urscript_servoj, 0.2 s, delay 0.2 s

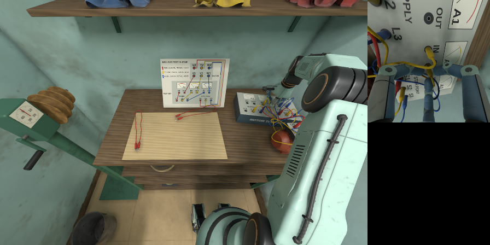R joints 28 41 65 2 55 10, 583 -326 1008, 17 -13 -98, 77 -61 21, 20, tips 0 -18 133, 16 9 133, -15 9 132. Torso joints 279. Base. Camera 47 209 1521, 60 -1 -80, -1 -100 0
servoj([0.4961, 0.7111, 1.1306, 0.0347, 0.9685, 0.1680])
rq_move(220)
set_thumb([0.000, -0.018, 0.133])
set_index([0.016, 0.009, 0.133])
set_middle([-0.015, 0.009, 0.132])
set_torso([0.279])
set_base([0.000, 0.000, 0.0000])

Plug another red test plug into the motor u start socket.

servoj([0.4759, 0.5018, 1.2949, 0.1172, 1.0063, 0.2345])
set_thumb([0.000, -0.017, 0.133])
set_index([0.015, 0.009, 0.132])
set_middle([-0.016, 0.009, 0.133])
